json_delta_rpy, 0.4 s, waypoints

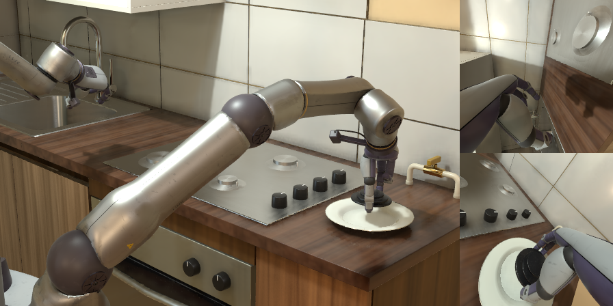R 661 -402 51, 0 1 -100, 92 40 1, 80, tips 16 4 137, 27 101 138, 5 100 138, -11 28 71. L 553 411 152, 25 69 -67, -96 24 -11, 42, tips 16 -7 137, 26 -94 138, 6 -36 98, -11 -31 88. Camera -714 -1163 654, 73 61 -31, 65 -76 0

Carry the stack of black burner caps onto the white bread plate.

{"right": {"position": {"x": 0.2, "y": -2.1, "z": -9.3}, "rotation": {"roll": -0.2, "pitch": -0.8, "yaw": -0.2}, "grip": 0.62, "thumb": {"thumb_x": 1.2, "thumb_y": 18.1, "thumb_z": -0.5}, "index": {"index_x": -0.9, "index_y": -9.3, "index_z": 0.4}, "middle": {"middle_x": 0.0, "middle_y": -9.3, "middle_z": -0.7}, "ring": {"ring_x": 0.1, "ring_y": 0.1, "ring_z": -0.3}}, "left": {"position": {"x": 0.1, "y": 0.3, "z": -0.1}, "thumb": {"thumb_x": 0.0, "thumb_y": 0.5, "thumb_z": 0.0}, "index": {"index_x": 0.4, "index_y": -0.1, "index_z": 0.0}, "middle": {"middle_x": 0.0, "middle_y": -0.1, "middle_z": -0.2}, "ring": {"ring_x": 0.0, "ring_y": -0.2, "ring_z": -0.6}}}
